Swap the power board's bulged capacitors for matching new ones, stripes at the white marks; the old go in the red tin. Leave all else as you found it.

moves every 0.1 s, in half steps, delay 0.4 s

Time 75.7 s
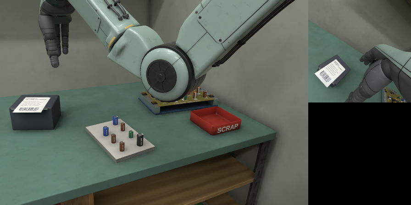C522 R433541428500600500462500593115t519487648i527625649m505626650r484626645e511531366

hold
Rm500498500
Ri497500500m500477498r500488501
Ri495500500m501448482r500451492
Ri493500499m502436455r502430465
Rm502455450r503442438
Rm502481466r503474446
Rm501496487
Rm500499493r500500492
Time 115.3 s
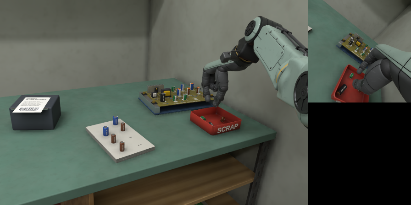C522 R545574441499600505453495588008t519537648i521576650m508552589r487548579e565527329

R410500455499474502500
R410502455498474504500
R410502455498472504500
R412502456499472502500
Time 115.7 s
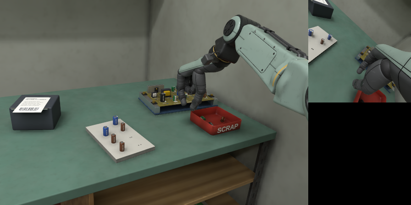C522 R526574432498600504436496577008t519537648i521576650m508552589r487548579e567526326

R412502456499474502500
R410502455499474502500
R410502455499474502500
R412504457498474504500
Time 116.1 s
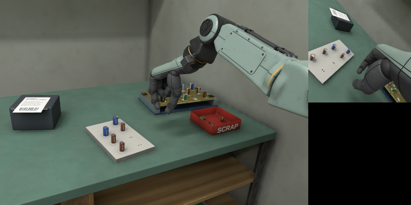C522 R506574422498600503422496562008t519537648i521576650m508552589r487548579e568527327

R421508461498476504500
R439508471499482502500
R461506480497488501500
R480502490
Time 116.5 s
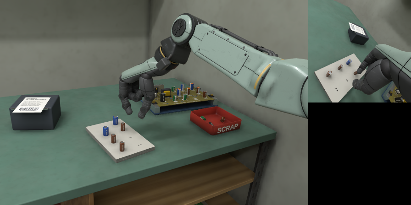C522 R486574412497600503411496546008t519537648i521576650m508552589r487548579e567527332

R495502496499498502500
hold
hold
R501516503
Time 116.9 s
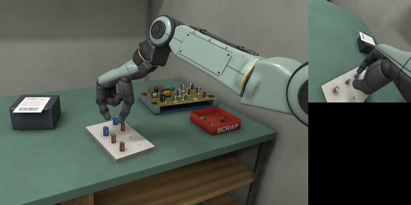C522 R477576407497600502407496537008t519537648i521576650m508552589r487548579e565527335

R501536503
R500550500
R501554498
R501546498
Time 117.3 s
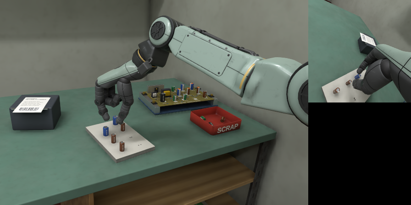C522 R477577408496600502407496537008t519537648i521576650m508552589r487548579e565527335

R500532500
R500516500
hold
hold
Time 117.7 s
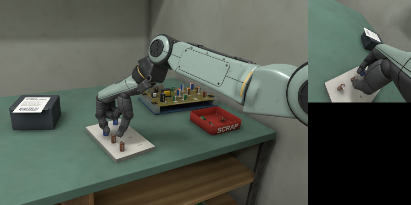C522 R477588408496600501407496537008t519537648i521576650m508552589r487548579e565527335

hold
Rt500502500i500498500
Rt500503500i500496500
hold
Rt500503500i500496500
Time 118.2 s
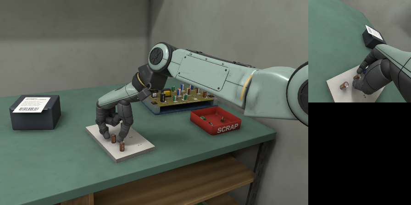C522 R477590408496600502407496537008t519537648i521576650m508552589r487548579e565527335

Rt500503500i500496500
Ri501496500
Rt500499500i500499500
Rt501504499i501496498m500500499r500500499
Rt501509498i501491497m500500496r500500497
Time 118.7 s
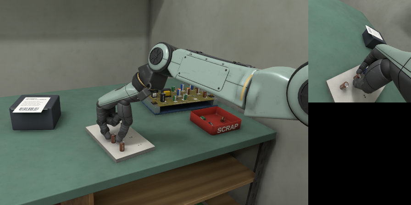C522 R477590408496600502407496537002t520541648i521572650m508552589r487548579e565527335

Rt501512496i502489496r500500496
R500492500m500500496r500500496
R500476500t501511497i502489497m500500496r500500497
R501452503m500500496r500500497
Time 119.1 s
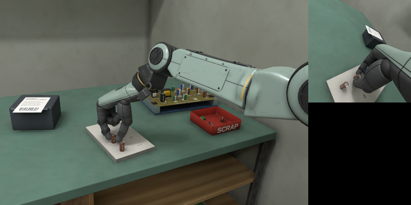C522 R477590408496600502407496537001t520541648i522569650m508552589r487548579e565527335

R503428503500502500500m500500496r500500497
R515422517500512500500m500500496r500501497
R533436541498526499500m500500496r500501497
R550460562498538499500
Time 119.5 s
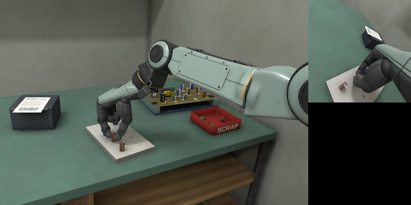C522 R477586408496600502407496537000t520542648i522569650m508553583r487548574e565527335

R560482574500546500500m500501497r500501498
R563496578500550500500
R564500580501552498500
R564502580501552498500r500502499
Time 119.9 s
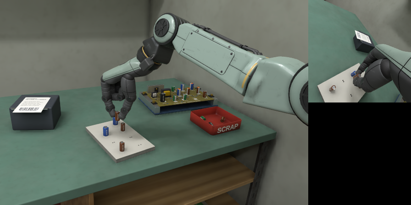C522 R482571414496600502413495549000t520542648i522569650m508553578r487549570e565527334

R564502580501552498500
R564500580501552498500
R564500580503552497500
R565500578503552497500
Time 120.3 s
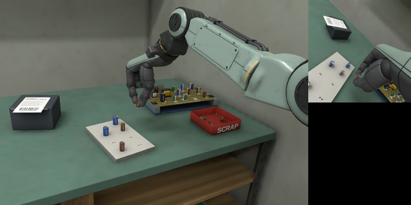C522 R497570431496600503437496578000t520542648i522569650m508554576r487550569e564527336

R565500578501552498500
R564500580501550498500
R564500580501550498500
R564500580501552498500
